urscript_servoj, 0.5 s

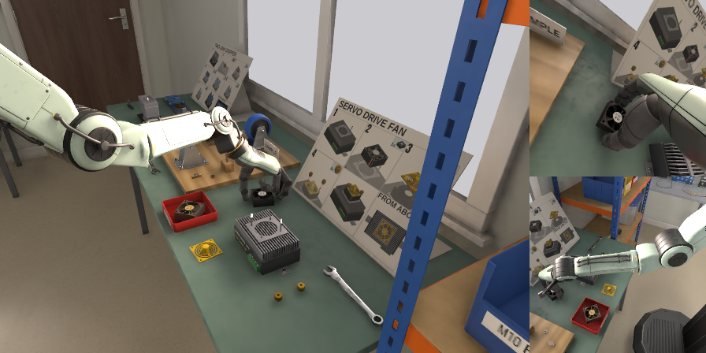R joints -16 32 50 -31 -59 58, 751 113 24, 0 0 -100, 86 -51 0, 78, tips 20 8 149, 30 104 150, 9 105 150, -13 49 80. Torso joints 730. Camera 185 -560 592, 56 66 -50, 76 -65 0
servoj([-0.2797, 0.5532, 0.8751, -0.5410, -1.0241, 1.0050])
rq_move(83)
set_thumb([0.020, 0.008, 0.149])
set_index([0.030, 0.104, 0.150])
set_middle([0.009, 0.105, 0.150])
set_ring([-0.013, 0.049, 0.080])
set_torso([0.730])

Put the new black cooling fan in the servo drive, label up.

servoj([-0.2797, 0.5537, 0.8738, -0.5414, -1.0234, 1.0055])
rq_move(115)
set_thumb([0.020, 0.016, 0.149])
set_index([0.030, 0.098, 0.150])
set_middle([0.009, 0.095, 0.150])
